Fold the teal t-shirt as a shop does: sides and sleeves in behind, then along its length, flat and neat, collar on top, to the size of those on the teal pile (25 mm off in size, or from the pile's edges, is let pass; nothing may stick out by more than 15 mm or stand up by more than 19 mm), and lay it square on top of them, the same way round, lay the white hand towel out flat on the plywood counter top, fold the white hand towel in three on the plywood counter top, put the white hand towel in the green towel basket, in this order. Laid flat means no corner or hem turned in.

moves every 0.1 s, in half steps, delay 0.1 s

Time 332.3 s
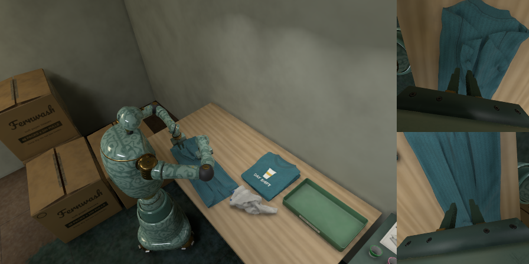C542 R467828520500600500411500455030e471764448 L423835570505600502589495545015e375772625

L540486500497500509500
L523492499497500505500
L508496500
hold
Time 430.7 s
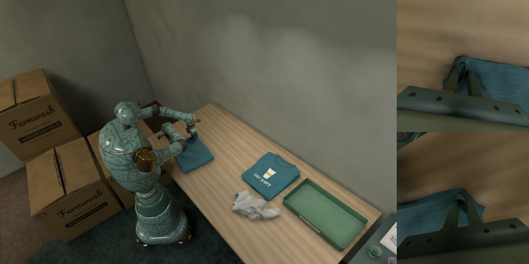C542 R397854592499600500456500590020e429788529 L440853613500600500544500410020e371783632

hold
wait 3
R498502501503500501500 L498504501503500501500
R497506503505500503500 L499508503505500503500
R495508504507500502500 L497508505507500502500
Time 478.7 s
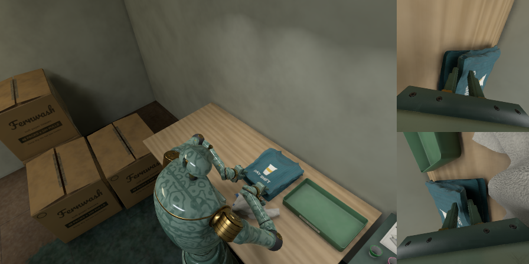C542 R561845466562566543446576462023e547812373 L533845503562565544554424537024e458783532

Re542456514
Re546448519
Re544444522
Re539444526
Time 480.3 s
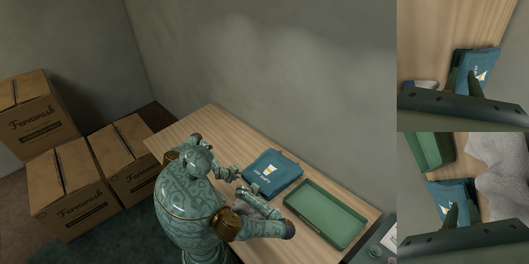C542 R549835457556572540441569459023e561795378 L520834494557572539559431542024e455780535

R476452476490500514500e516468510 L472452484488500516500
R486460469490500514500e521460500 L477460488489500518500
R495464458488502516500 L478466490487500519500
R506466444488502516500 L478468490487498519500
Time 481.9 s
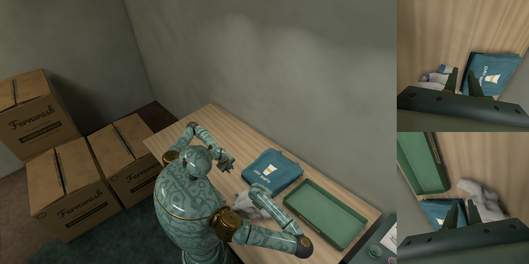C542 R553816425533592523425540447023e568775348 L509816488525595517578469554040e457762538

R522494489497500505500 L545522457494500508500
R523494487497500505500 L547526454495500510500
R527494485495500506500 L548530452493500511500
R531494484495500506500 L548534452491500511500
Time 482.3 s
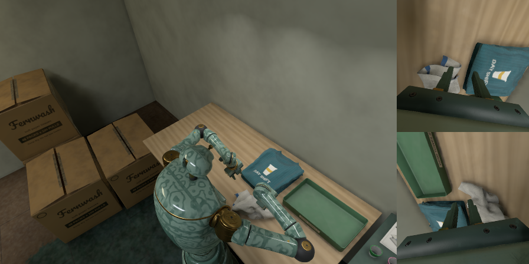C542 R558815422529593521424536446023e567772344 L519821478517598513580478556044e471766529

R534494481497500505500 L546536452491500511500
R535494479495502506500 L543538455491500511500
R537496478495500506500 L539540457491500511500
R539496477496500508500 L534542460491500511500
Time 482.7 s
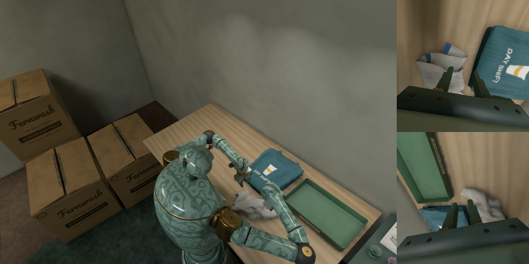C542 R566814418525595517422530446023e566770338 L529830468508599506581490557044e481772519

R540498475496500508500 L527542465491500511500
R538498476 L520540471492500509500e515538466
R537498476498500501500 L515540474
R535498477 L511538480
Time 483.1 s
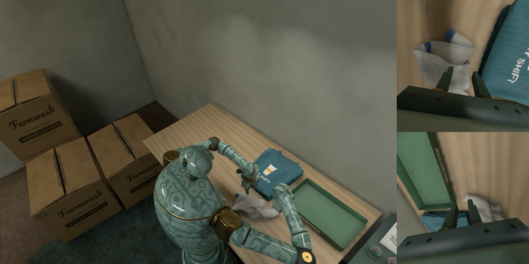C542 R575813413521597515421526445023e564769332 L535839460500600500582500557044e485779511

R533498479 L508534485
R530500480 L507530487
R524500484 L505526490
R514498490 L501516496500500500500
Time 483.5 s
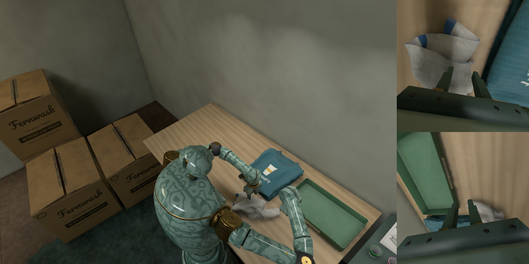C542 R582813408521597515421526445023e562768329 L537847457500600500582500557044e486784507

hold
hold
R498500501
hold
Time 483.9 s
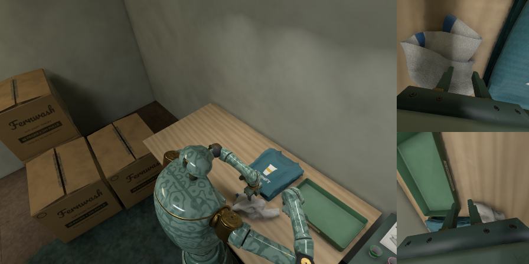C542 R583813407521597515421526445023e562767328 L537848457500600500582500557044e486784507

hold
R498500501
R499500503
hold
hold
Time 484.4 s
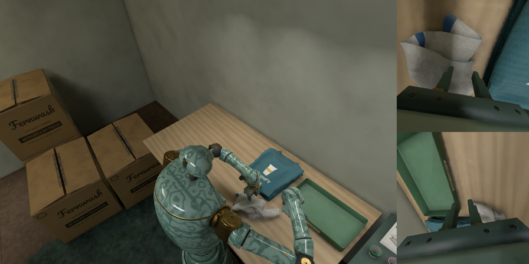C542 R583813408521597515421526445023e562768329 L537848457500600500582500557044e486784507

hold
L500510500
L500522500
L498530501
L498534501
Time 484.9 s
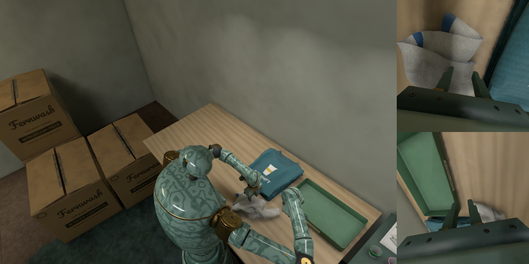C542 R583813408521597515421526445023e562768329 L537851457500600500582500558044e486787506

L500532500
L498528501499500498500
L499522503
hold
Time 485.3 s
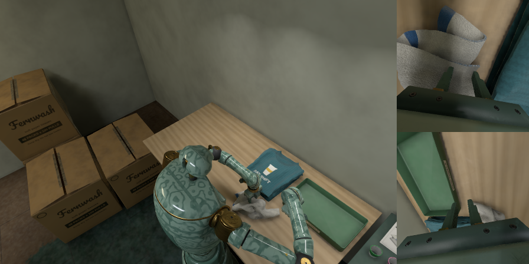C542 R582813408521597515421526445023e562768328 L537855457500600499582501557044e485789505

L499520503502500499500
hold
hold
L499512503
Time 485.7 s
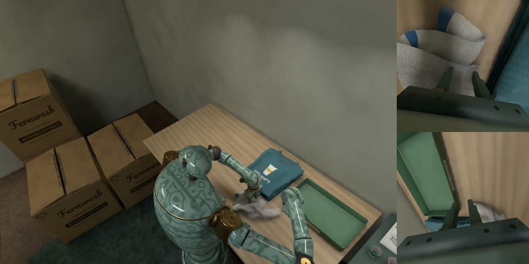C542 R583813408521597515421526445023e562768329 L537856457499600498582502557044e485789505

L499504503
hold
hold
hold
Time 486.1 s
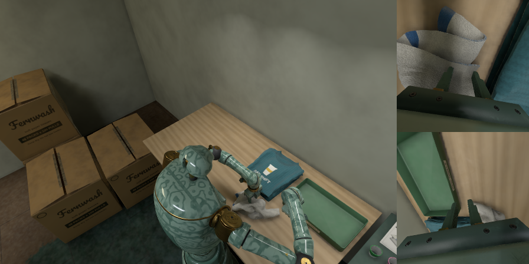C542 R583813408521597515421526445023e562768328 L537855457499600498582502557044e485789505

hold
L499508503503500497497
hold
L501508504502500499497
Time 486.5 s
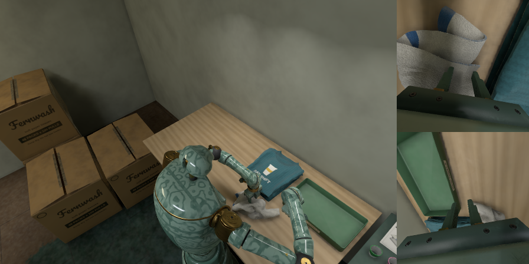C542 R583813408521597515421526445023e562768328 L537855457500600499582501557041e485789505

hold
L501508504503500497497
hold
L501508504502498499497
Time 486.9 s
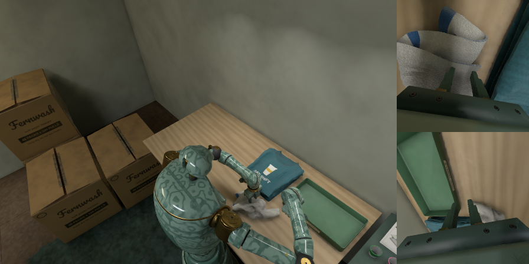C542 R583813408521597515421526445023e562768328 L537855456500600499582501557037e485789505

hold
L501508504503500497497
hold
L501508504501500497497
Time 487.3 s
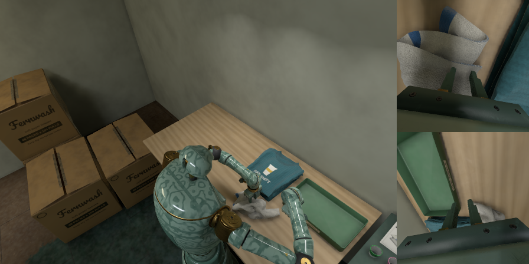C542 R583813408521597515421526445023e562768328 L537855456499600499582501557032e485789505

hold
L502508506504500499497
hold
L501508504501498497497
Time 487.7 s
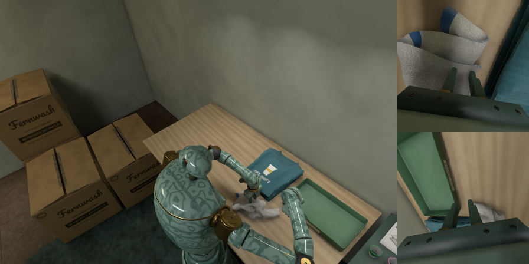C542 R583813408521597515421526445023e562768328 L537855456499600499582501557029e485789505

hold
L501508504504500499497
L501508504504500499500
L502508506501500497497
